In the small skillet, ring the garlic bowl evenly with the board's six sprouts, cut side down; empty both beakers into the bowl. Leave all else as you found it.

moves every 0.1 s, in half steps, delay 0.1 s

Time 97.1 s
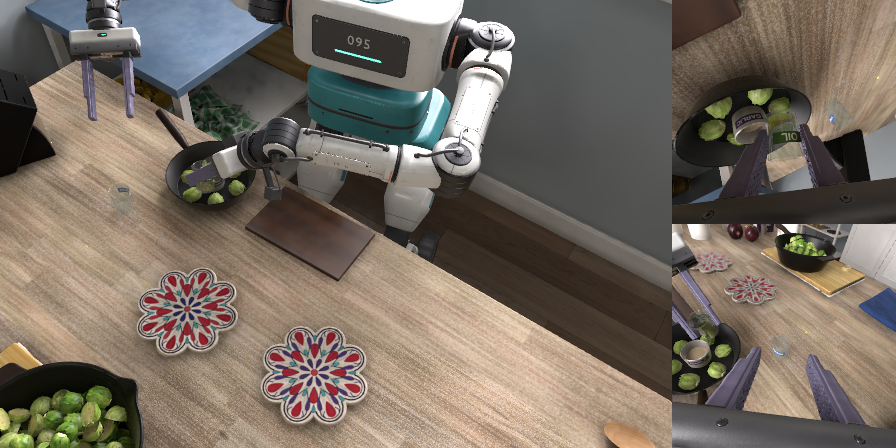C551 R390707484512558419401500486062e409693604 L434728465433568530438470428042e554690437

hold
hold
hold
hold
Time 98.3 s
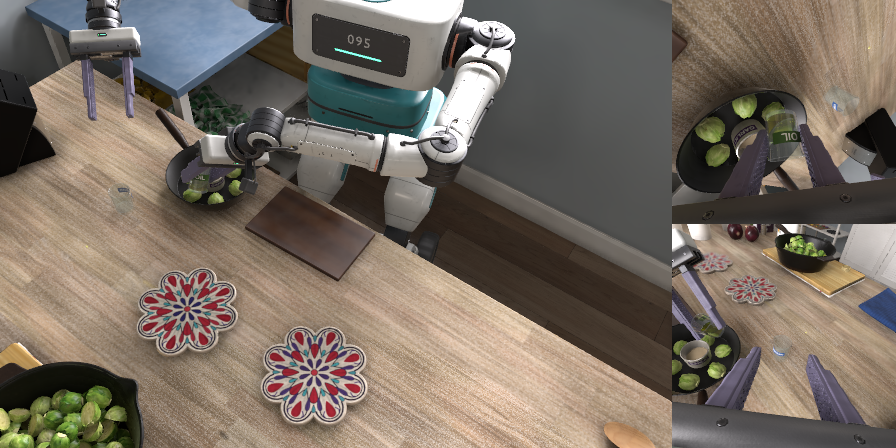C551 R390707484512558419401500486062e409693605 L432729465441576527421452462042e547685439

L491496504466542503500
L491496506468540504500
L493498506475532505500
L495498505480524504500
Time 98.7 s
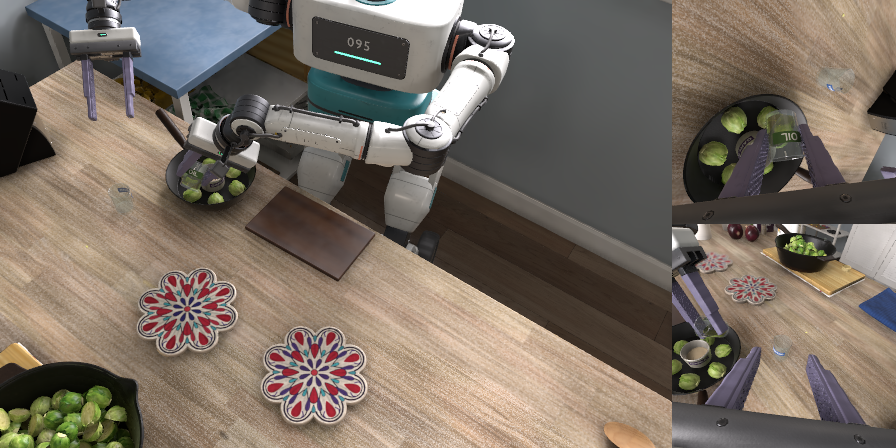C551 R391707484512558419401500486062e409694604 L430729465447581524416445501042e540682443

L495498505484522503500
L495498505486522503500
L495498505487520505500
L497498507487520507500
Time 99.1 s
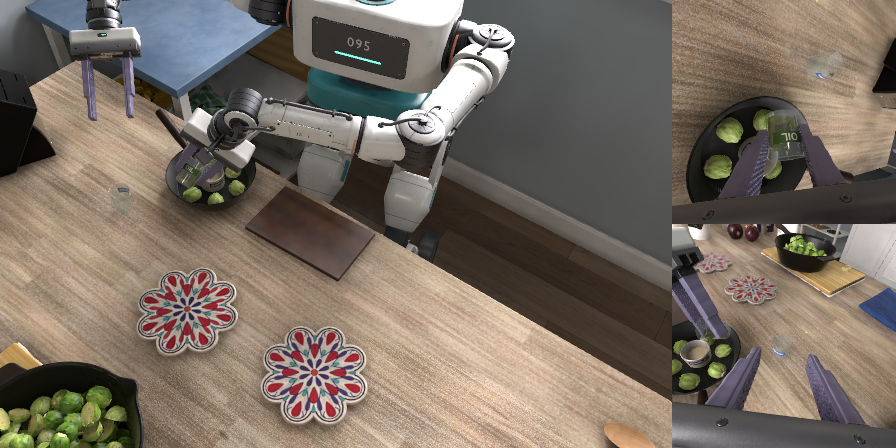C551 R390707484512558419401500486062e409694604 L429728466449583523420445523042e537681444

L497498507487520507500
L497500507487520507500
L495500507490522510500
L497498507490520512500e507500494
